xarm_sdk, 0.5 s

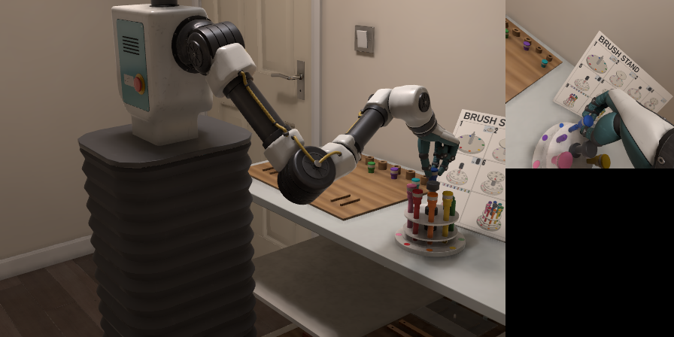R 483 -396 169, 5 2 -100, 100 -1 5, 13, tips 15 32 124, 25 61 126, 6 61 125, -10 43 56, -22 42 51. Base. Camera -726 -1359 691, 54 78 -32, 81 -58 -3
arm.set_servo_cartesian([482.8, -395.8, 169.1, 177.2, -1.2, 89.5])
arm.set_gripper_position(119)
arm.move_thumb(15.1, 32.3, 124.3)
arm.move_index(25.3, 60.7, 125.7)
arm.move_middle(5.8, 60.8, 124.7)
arm.move_ring(-9.9, 42.9, 56.0)
arm.move_little(-21.9, 41.9, 50.6)
base.move(0.0, 0.0, 0.0)

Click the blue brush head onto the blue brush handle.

arm.set_servo_cartesian([483.9, -397.0, 155.7, 177.2, -1.2, 89.5])
arm.set_gripper_position(0)
arm.move_thumb(20.1, 60.6, 113.1)
arm.move_index(21.0, 42.8, 118.7)
arm.move_middle(5.4, 49.5, 119.4)
arm.move_ring(-10.0, 42.7, 55.9)
arm.move_little(-21.4, 41.5, 50.9)
base.move(-0.1, 0.0, 0.0)
